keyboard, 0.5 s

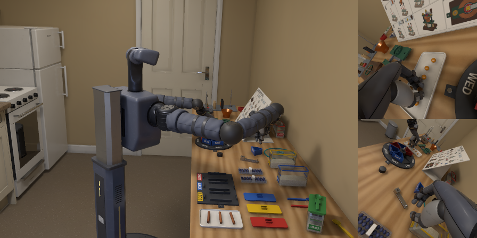R 424 591 1591, -3 100 6, -9 -6 99, 15, tips 15 32 124, 23 62 126, 7 62 125, -10 40 66, -22 39 59. L 223 725 2124, 3 100 3, -73 4 -69, 5, tips 15 -35 124, 24 -55 126, 7 -57 126, -10 -40 62, -21 -39 56. Base. Camera 744, 1 29 96, 100 -3 0

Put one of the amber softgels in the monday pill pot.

L> a1 r24 s1 x5 ring -1 -1 -2 little -1 -1 -3
